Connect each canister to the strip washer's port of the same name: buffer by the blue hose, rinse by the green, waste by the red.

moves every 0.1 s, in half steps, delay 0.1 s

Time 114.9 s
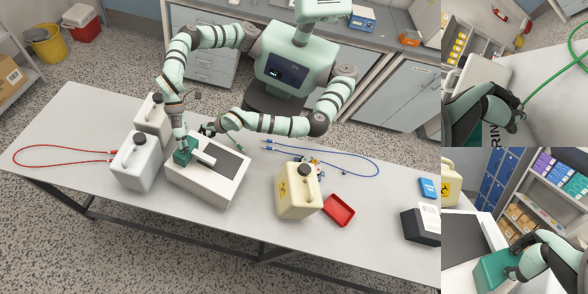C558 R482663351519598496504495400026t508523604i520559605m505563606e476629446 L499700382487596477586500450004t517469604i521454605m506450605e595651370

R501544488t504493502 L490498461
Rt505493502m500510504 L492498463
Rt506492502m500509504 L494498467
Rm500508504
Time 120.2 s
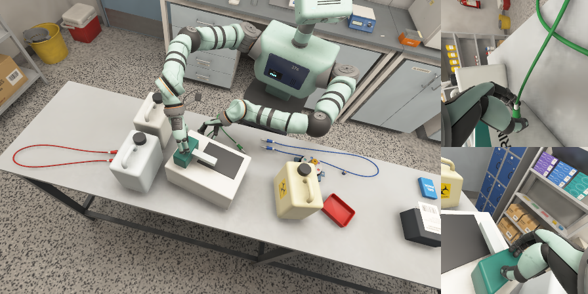C558 R482663349520598497505496400027t514519604i520559605m505559605e477629445 L500701381472569433586488451025t513479605i520442605m506442605e596648369

Rm499508504 L498506500467502510500e493514505
L498504500467504510500
Rt501495501 L498504500465502508500
Rt500496501 L498506500467502508500
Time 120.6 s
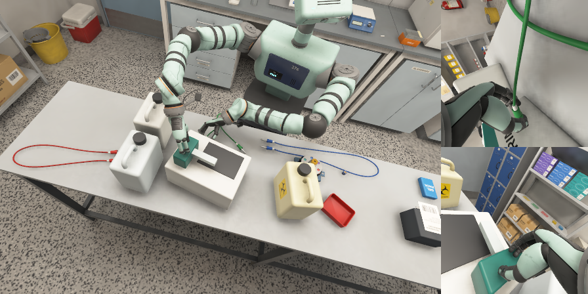C558 R482663349520598497505496400029t517517605i520559605m505559605e476629445 L500700381465546418587482453025t513479605i520442605m506442605e594651370

Rt498497501 L498504500479502506500
L498500498492500503500
Rt496498500
Rt495499500m499508504
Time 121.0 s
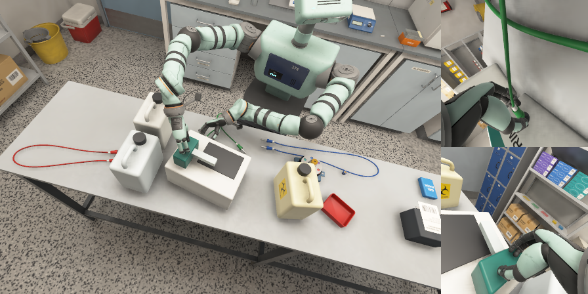C558 R482663349520598497505496400030t517517605i520559605m505560605e476629445 L500700381463533413587479455025t513479605i520442605m506442605e593655371

Rt494499500
Rt493500500
Rt493501500 L496502496
Rt492501500 L495506493
Rt491501500 L493506493
Rt490502499
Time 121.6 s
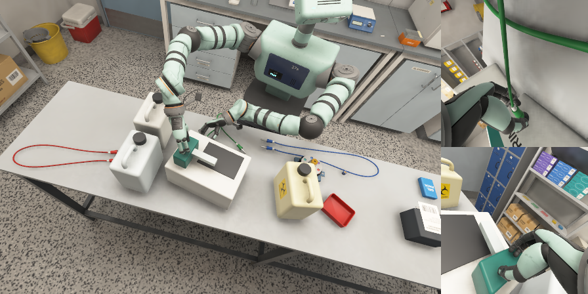C558 R482663349520598497504496400030t517517605i520559605m505560605e476629445 L500701381463533413587479455025t513479605i520442605m506442605e593655372

hold
Rt490502499
L496502496
Rt492502499 L496500498500498498500
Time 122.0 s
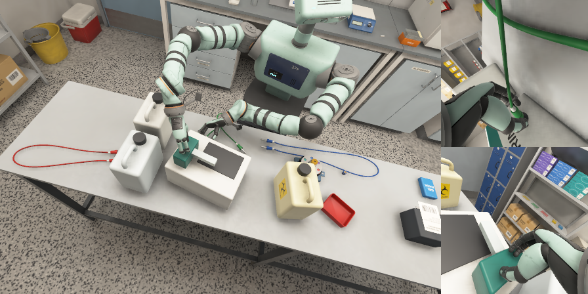C558 R482663349520598497504496400029t513518604i520559605m505560605e476629445 L499701381463533413587479455025t513479605i520442605m506442605e593655372

Rt493502500 L494496501502492498500
Rm500507504 L494494503502490500500
hold
Rt496501500
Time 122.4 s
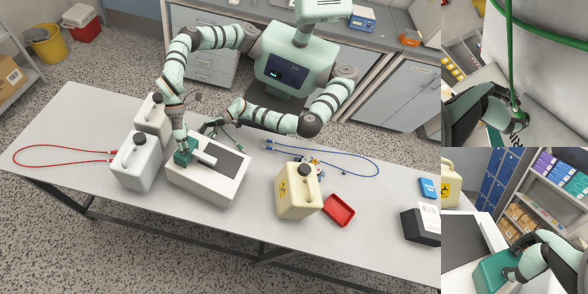C558 R482663349520598497504496400027t510520604i520559605m505560605e476629445 L499700382467534412589479459025t513479605i520442605m506442605e592656373

Rt497500500
R496538498t498499500 Lt500495500i500504500m500503501
Rt500499501 Lt500494500m500504501
Rt500498501m499506504 Li500505500m500505500
Rt501498501 Lt499495500i500505500m500506500
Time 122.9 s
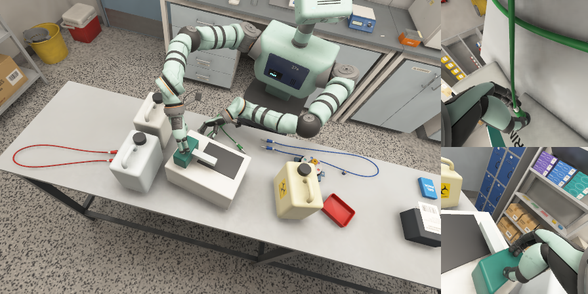C558 R482663349520598497504496400026t509521604i520559605m506560605e476628445 L499700382468534412589480460019t513476605i520445605m506444606e591656373

Rt502497501 Lt499495500i500505500m500506500
Rt503497501 Lt500495500i500505500m500505500
Lt500494498i499503499m499503498
Rt504497501 Lt503473487i497512495m499513493
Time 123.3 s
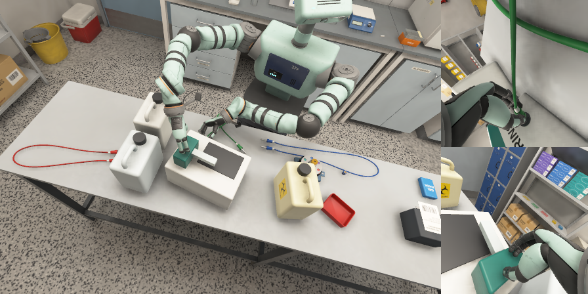C558 R482663349520598497505496400026t509521604i520559605m506560606e476628445 L499700382468534412589480460010t513472605i520449606m506449606e591656373

Rt505496501 Lt507457470i496521488m498521486
Rm499506503 Lt509453461i495526485m498526483
Rt506496500 Lt509455462m498527482
Rt507496500 Lt510456463
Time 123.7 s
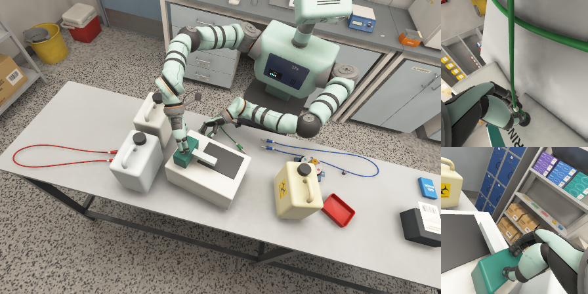C558 R482663349520598497505496400026t509521604i520559605m506560606e476629445 L499700382467534412589479459006t512468604i520451605m505448605e592656373

Rt508495501 Lm498528481
Rm498506504
hold
L495498493
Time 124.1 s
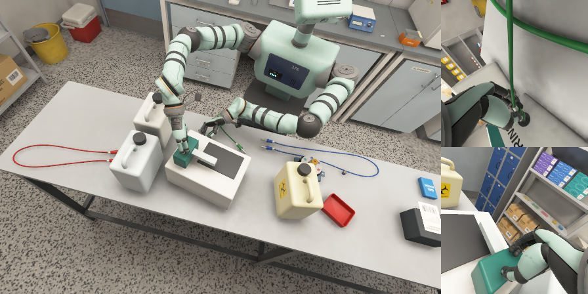C558 R482663349520598497505496400027t513519604i520559605m506560605e476629445 L499700382467534412589480459005t511467603i521452605m505448606e592656373

L494500485
L491500477
L487500472
Rt501497501 L488500468i494524486m498527482
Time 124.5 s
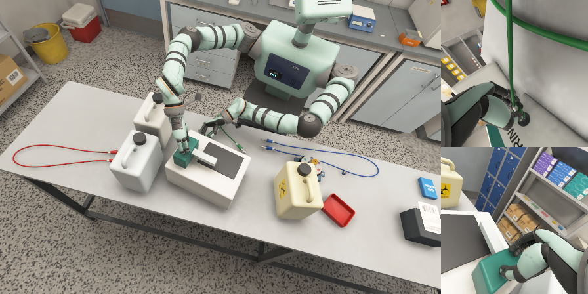C558 R482663350520598497505496400028t516519604i520559605m505561605e476629445 L499700381467534412589480458005t512467603i521452605m505448606e592656373

R494540495t500497501 L488500466
R494542495t499497501 L486500464
Rt498497501m500503504 L484502464
Rt497497501m500502504 L482502464
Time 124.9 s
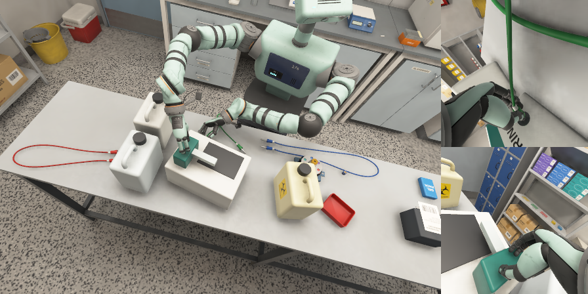C558 R482663350520598496505495400029t517519605i520559605m505563605e476629445 L499700381466534412588479458005t514467603i521452605m505447605e592656373

Rt496497500m500501503 L482500462
Rt495497500m500500503
R495544493 L484496466498496500500
R495544493t494498500m500500503 L486496466
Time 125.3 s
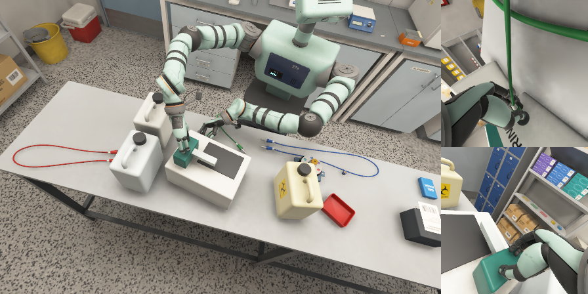C558 R482663350520598496504495400030t516518605i520559605m505562606e476629445 L498700380466535412588479458005t516467603i521452604m505448605e592655373

Rt493499500m500500503 L491492471t499464468i495522487m498527484
R496542498t491501499 L493492471t497468473m498525486
L492492469
R496540498t491502499 L490490467t494474477
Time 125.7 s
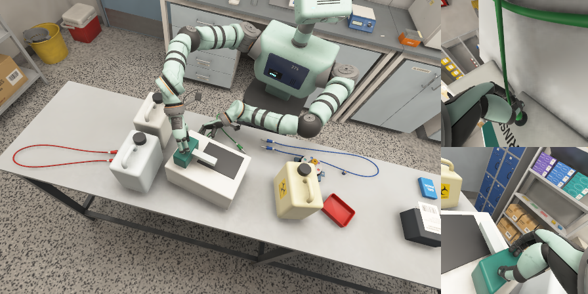C558 R482663350520598496504495400031t516517605i520559605m505561605e476629445 L497701379466534413588479457000t527452595i519456603m505451603e592656373

Rt492501500 L494490465t493482483
R496540496t493501500m499499503 L494488465t492483485
hold
Li497517490
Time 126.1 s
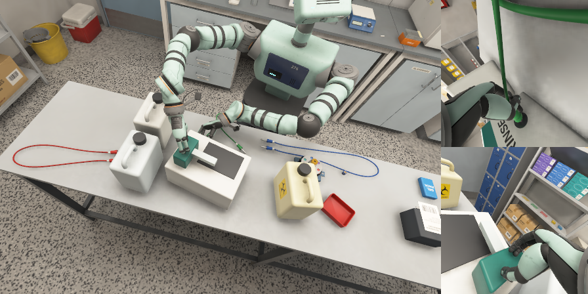C558 R482663350520598496504495400029t512519604i520559605m506562606e476629445 L496702379465534413588479457000t529444591i518459602m505454602e592656373

Rm499498502
Rt497500500
L495490469t491486489i497515491m499520489
Rt499500501m499497502 L498498480t490490494i498512493m499517492
Rt500500501 L498504486t491493497i498510495m499515494
Rt501500501m499497502 L498504486t490504504i500502499m500507498
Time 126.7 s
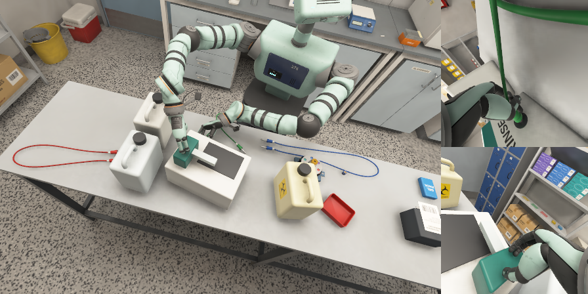C558 R482663350520598496505495400028t509520604i520559605m506561606e476629445 L496702379465533412588479457000t529445592i518460601m505454602e592657373

Lt487522510i501489503m501495501
Rt502500500m499497501 Lt485530511i502483504m500490502
Rt503500500 Lt483533510i502484504m500490502
Rm498497501 Lt482530506m500492502
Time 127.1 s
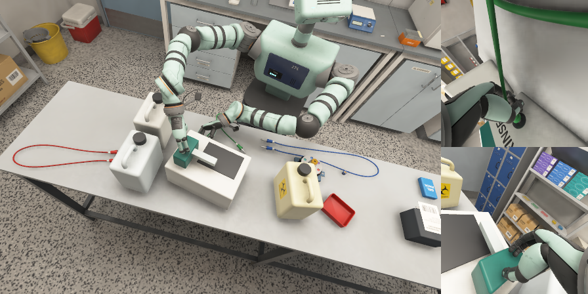C558 R482663349520598497505496400028t509519604i520559605m506560606e477629445 L496703378467533412589479459000t526457599i519456602m505449604e591657373

R498538500t504501500 Lt493511502i500496501
R496538500t505502501 Lt499500500
Rt506502501m499498502 L498500500498500498500t502495500m500495502
Rt507503501 L503498508493502495500m500494502
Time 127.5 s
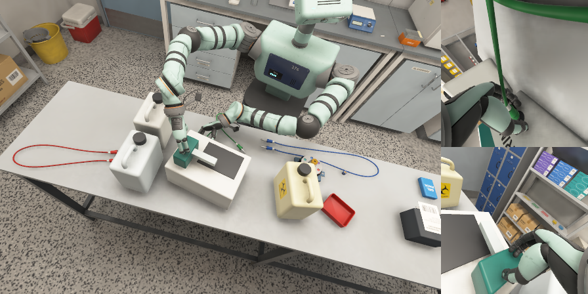C558 R482663349520598498505497400029t509517604i520559605m505559605e477629445 L497702377468534412589479460025t511482605i520444606m505446604e591657373

R496538500t508503500m499499501 L506496517487502494500
L508496519485502494500m500501500
Rt508503500 L508496519485504492500
R498536500t509503501 L508496519485504492500m500503500
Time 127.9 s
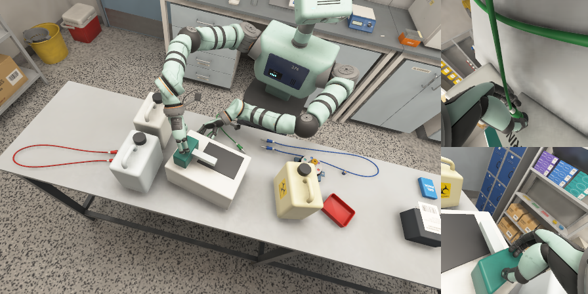C558 R482663349520598498505497400028t510518604i520559605m505559605e477629445 L498701381467527409588472460024t512478605i520443606m505440606e590657374

L508496515489502495500
Rm499500502 L503498508
L500498502498500500500
L498498498
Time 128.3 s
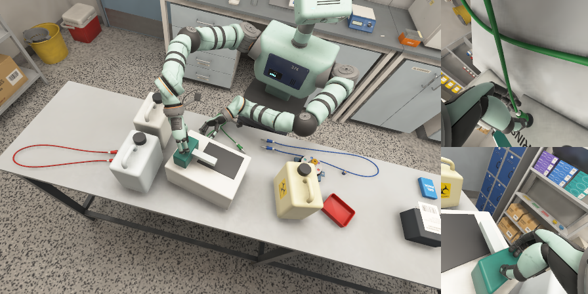C558 R482663349520598498505497400026t516521605i520559605m505559605e477629445 L500701384466520408586466461022t512478605i520443606m505443606e589656375

Rt502500500
Rt501500500 L500500498
Rt501499500m499501503 L504500502500504500500
R498534500t500499500 L505498507e502490496
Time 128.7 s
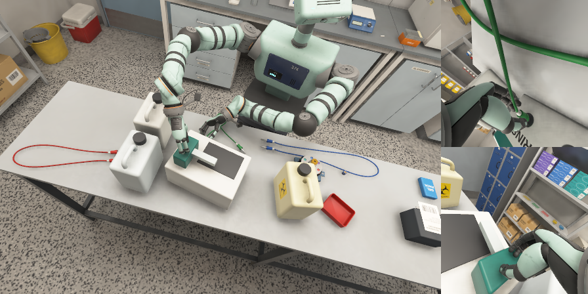C558 R482663349520598498505497400026t516520604i520559605m505559604e477629445 L500700385466519408585466461022t512478605i520443606m505443606e589656375

hold
Rt499499500
Rt498500501 Lt501498500i500502500m500502500
Rm499503504
Rt497500501 Lt500497500i500503500m500503500
Lt500494500i500506500m500506500
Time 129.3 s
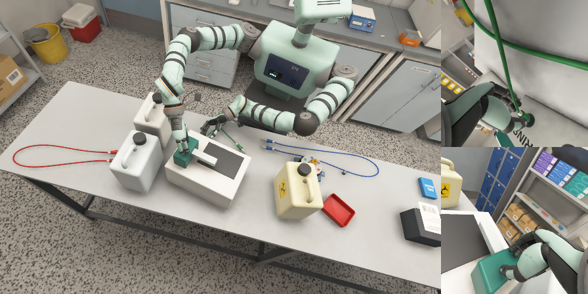C558 R482663349520598497505496400026t515520604i520559605m505558605e477629445 L501700386465519408585466460020t513477605i520445606m505445606e589655375

Rt497499500m499504503 Lt500494500i500506500m500506500
Rt496499500 Lt500494499i500506499m500507499
Lt500494499i500507499m500507499
Rt495498500m500505503 Lt500495500i500506500m500506499
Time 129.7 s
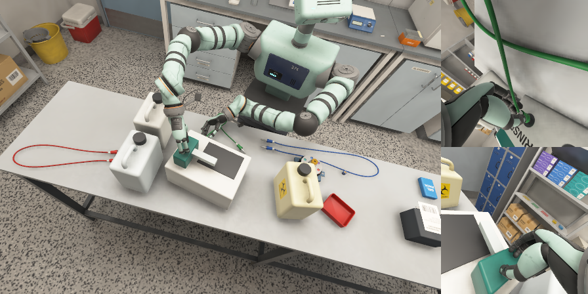C558 R482663349520598497505496400026t515520605i520559605m505558605e477629445 L501700386465519408585466460008t513471605i520451606m505451606e589655375

Lm500500499
Rt494498500m500505504 Lt500501500i499506499
Rm500505504 Li499507498
Lt500495499i499504499m500501500
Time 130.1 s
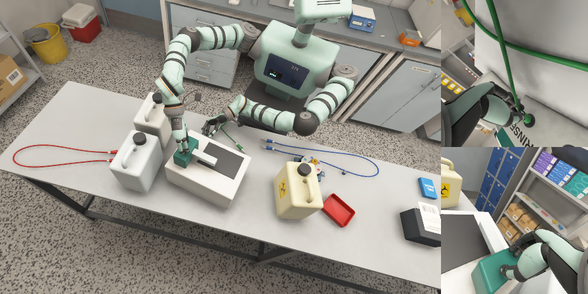C558 R482663349520598497504496400026t515520604i520559605m505559605e477629445 L501700386465519408585466460002t513468605i521455606m505453605e589655375

Rt493497500m500506504 Lt501485495i498507497m500506498
Rt492497500 Lt503476490i496511495m499510495
L498500496t503474487i496513493m499511494
Rm501507504 L497500494t502481492i497510496m499508496
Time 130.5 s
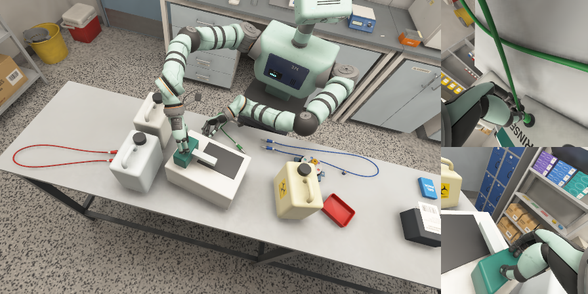C558 R482663349520598497504496400026t515520604i520559605m505559605e476629445 L501700386465519408585466460000t513467604i521456606m505454605e589655375

Rt492497500 L495500491t502486494i496508497m500502500
L493500489
Rm501508504 L492500485t502484492i496508496m500502499
Lt503481491i496510495m500503498
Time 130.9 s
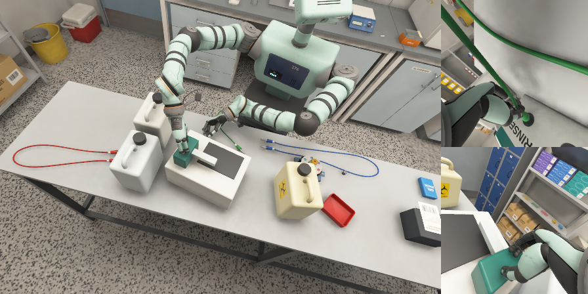C558 R482663349520598497504497400027t512520604i520559605m505559605e477629445 L501700385465519409585466460000t513462603i521458605m504461602e589655375

R498536498 L494502485t503479489i496511494m500504497
R498538498t495496501 Lt503478489i496512495
Rt496496501m500506504 Lm500504498
hold
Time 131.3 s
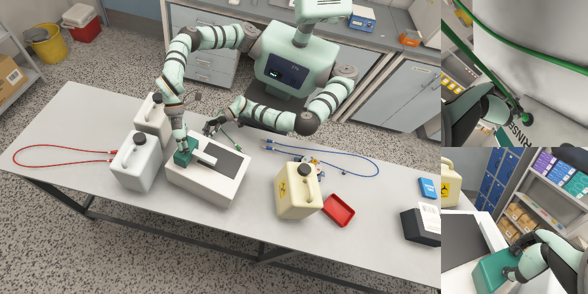C558 R482663350520598497504496400027t510520604i520559605m505561605e476629445 L501700385465519409585466460000t512462603i518458605m504461601e590655374

Rt498495501 Li497512494
Li497513494m500504498
Rt500495501m501505504
Lt502478488m499504498
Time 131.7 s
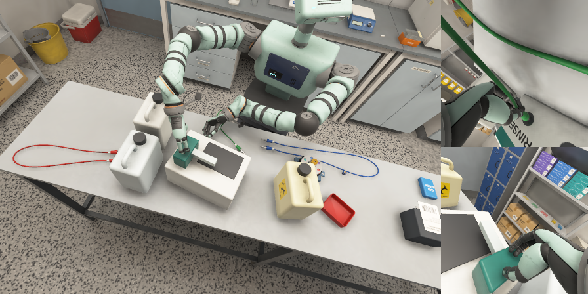C558 R482663350520598497504496400027t509520604i520559605m505561605e476629445 L501700385465519409585466460000t514461603i521458605m505462601e590655374

Rt501494501m501505504
R498540496t501494501
Rt502495501
Rm500506503
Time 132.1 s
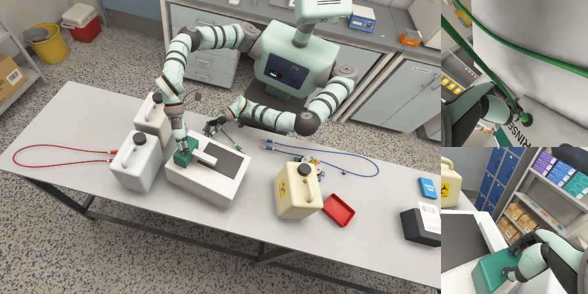C558 R482663349520598497504496400027t510519604i520559605m506559606e476629445 L501701385465520409585466460000t513461603i517457605m504466599e590655374

Rt503495500
L492496485i499515493
L492496483
Rt504495501 L492498479
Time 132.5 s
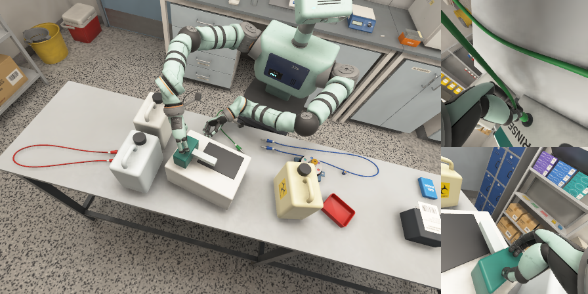C558 R482663349520598497504496400028t510519604i520559605m506560605e476629445 L501700385464520409585466460000t513461603i518457606m504465599e590655374

Rt505496502 L492498479i496514494
L491500477
Rt506495502 L489500477500500500500i495513494
Rt506495501m499505503
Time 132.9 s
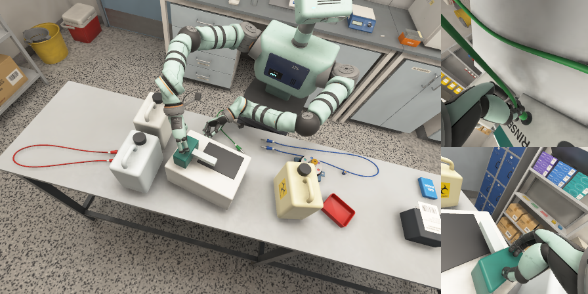C558 R482663350520598497504496400027t510520604i520559605m506560605e476629445 L501700384464520409585466460000t514459602i521458606m504465600e590655374

Rt507494501
Lt502481490
Rm499504503 Li495510495
Rt505495501
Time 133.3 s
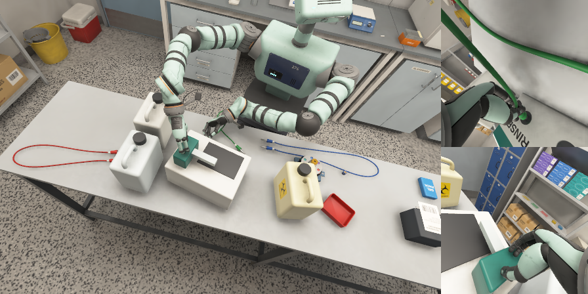C558 R482663350520598497505496400028t513519604i520559605m505561605e476629445 L501700383464520409585466459000t514459602i522460605m504465600e591655374

Rt504496501 Lt502481490i494511495
hold
Rt501497501
Rt500498500m501504503
